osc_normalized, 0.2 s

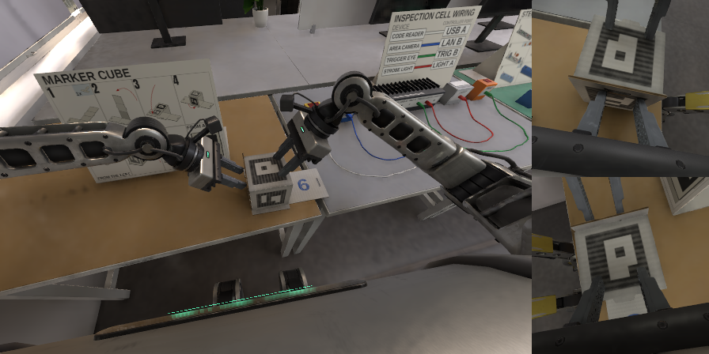R 384 -94 868, -1 55 -84, 100 3 0, 44. L 374 13 846, 2 -67 -74, -100 -3 0, 37. Base. Head -9 55. Camera 110 -11 1213, 57 -9 -82, -16 -99 0

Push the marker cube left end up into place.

[0.000, 0.000, 0.000, 0.000, 0.000, 0.000, 0.20, 0.000, 0.000, 0.000, 0.000, 0.000, 0.000, 0.33, 0.000, 0.000, 0.000, 0.000, 0.000]
